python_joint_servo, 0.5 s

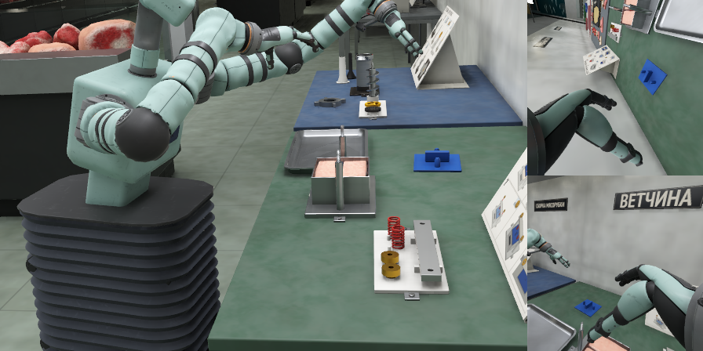R joints 91 71 -30 127 -122 66 -116, 476 -45 332, 11 73 -67, 90 21 38, 81, tips 13 -10 103, 18 89 104, 3 90 105. L joints 82 71 -10 53 119 -105 -52, 668 478 259, 58 21 -79, -34 94 0, 81, tips 13 9 103, 20 -86 105, 5 -89 105. Torso joints 135. Base. Camera 891 -1467 558, -31 90 -31, 95 31 -6
right.servo_j([1.587, 1.243, -0.522, 2.221, -2.130, 1.150, -2.031])
right.gripper.move(0.081)
right.move_thumb(0.013, -0.010, 0.103)
right.move_index(0.018, 0.089, 0.104)
right.move_middle(0.003, 0.090, 0.105)
left.servo_j([1.438, 1.235, -0.177, 0.929, 2.073, -1.829, -0.912])
left.gripper.move(0.081)
left.move_thumb(0.013, 0.009, 0.103)
left.move_index(0.020, -0.086, 0.105)
left.move_middle(0.005, -0.089, 0.105)
torso.move(0.135)
base.move(0.000, 0.000, 0.000)

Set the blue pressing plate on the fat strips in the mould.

left.servo_j([1.263, 1.121, -0.158, 1.131, 1.985, -1.639, -0.944])
left.gripper.move(0.038)
left.move_thumb(0.013, -0.018, 0.104)
left.move_index(0.020, -0.065, 0.105)
left.move_middle(0.005, -0.066, 0.105)
